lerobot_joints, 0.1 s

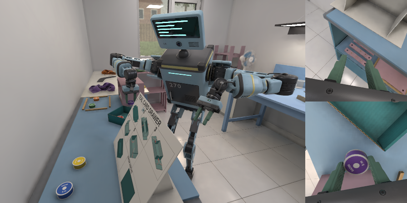R joints 142 61 -117 132 -85 86 10, 371 -289 93, -8 -12 -99, 84 -54 0, 50. L joints 125 73 -98 140 49 -61 63, 486 248 145, 68 -20 -70, -28 -96 0, 40. Torso joints 371. Base. Camera 1154 383 509, -79 -48 -38, -53 85 1
{"right_j1.pos": 142.4, "right_j2.pos": 61.3, "right_j3.pos": -116.6, "right_j4.pos": 131.8, "right_j5.pos": -84.6, "right_j6.pos": 86.1, "right_j7.pos": 10.3, "right_grip.pos": 45, "left_j1.pos": 125.0, "left_j2.pos": 72.7, "left_j3.pos": -98.2, "left_j4.pos": 140.0, "left_j5.pos": 49.5, "left_j6.pos": -60.7, "left_j7.pos": 62.6, "left_grip.pos": 37, "t1.pos": 370.6, "forward.pos": 0.0, "left.pos": 0.0, "turn_left.pos": 0.0}

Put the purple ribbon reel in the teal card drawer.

{"right_j1.pos": 143.5, "right_j2.pos": 53.6, "right_j3.pos": -115.1, "right_j4.pos": 125.2, "right_j5.pos": -80.0, "right_j6.pos": 85.6, "right_j7.pos": 10.4, "right_grip.pos": 43, "left_j1.pos": 125.0, "left_j2.pos": 72.7, "left_j3.pos": -98.2, "left_j4.pos": 140.0, "left_j5.pos": 49.5, "left_j6.pos": -60.7, "left_j7.pos": 62.6, "left_grip.pos": 37, "t1.pos": 370.7, "forward.pos": 0.0, "left.pos": 0.1, "turn_left.pos": 0.0}
